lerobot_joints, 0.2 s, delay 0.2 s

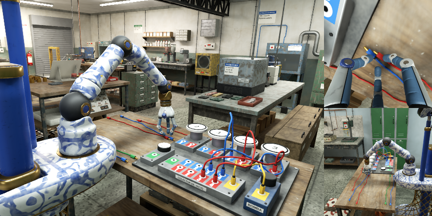R joints -11 44 -17 92 7 44 -98, 570 -35 898, 0 -12 -99, -4 99 -12, 28, tips 0 -22 147, 19 11 147, -20 11 147. Torso joints 571. Base. Camera -369 -773 1363, 74 62 -26, 65 -76 3
{"j1.pos": -11.5, "j2.pos": 44.2, "j3.pos": -17.0, "j4.pos": 92.5, "j5.pos": 6.9, "j6.pos": 44.5, "j7.pos": -98.4, "grip.pos": 20, "thumb_x.pos": 0.0, "thumb_y.pos": -22.0, "thumb_z.pos": 146.5, "index_x.pos": 18.7, "index_y.pos": 10.8, "index_z.pos": 146.9, "middle_x.pos": -19.6, "middle_y.pos": 11.0, "middle_z.pos": 146.6, "t1.pos": 571.2, "forward.pos": 0.0, "left.pos": 0.0, "turn_left.pos": 0.0}

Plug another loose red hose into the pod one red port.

{"j1.pos": -15.1, "j2.pos": 48.0, "j3.pos": -20.1, "j4.pos": 87.6, "j5.pos": 4.2, "j6.pos": 46.3, "j7.pos": -93.1, "grip.pos": 20, "thumb_x.pos": 0.0, "thumb_y.pos": -21.8, "thumb_z.pos": 146.8, "index_x.pos": 19.0, "index_y.pos": 10.9, "index_z.pos": 147.0, "middle_x.pos": -19.2, "middle_y.pos": 11.4, "middle_z.pos": 146.8, "t1.pos": 571.2, "forward.pos": 0.0, "left.pos": -0.1, "turn_left.pos": 0.0}
